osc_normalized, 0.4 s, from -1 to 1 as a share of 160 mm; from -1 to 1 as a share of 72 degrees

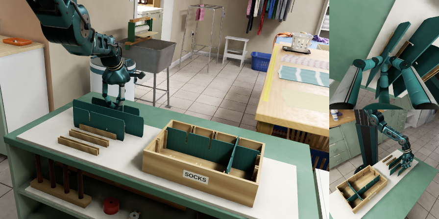R 265 503 86, 0 0 -100, -52 -86 0, 3, tips 0 -13 153, 7 4 153, -7 4 153. Base. Camera 259 -479 524, 18 89 -41, 98 -15 9

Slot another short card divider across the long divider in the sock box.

[0.000, 0.000, 0.110, 0.000, 0.000, 0.000, 0.53, 0.000, 0.146, -0.108, -0.171, -0.099, -0.174, 0.171, -0.102, -0.181, 0.000, 0.000, 0.000]
